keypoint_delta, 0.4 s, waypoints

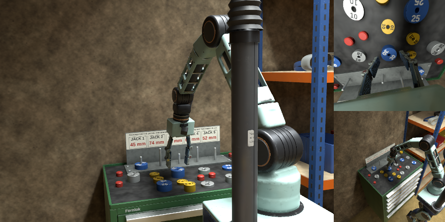R 33 374 1240, -9 98 18, -92 -1 -39, 70. Base. Camera 440, 0 13 99, 100 3 0

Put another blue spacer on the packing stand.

R499537502496501499505501502 B500500500
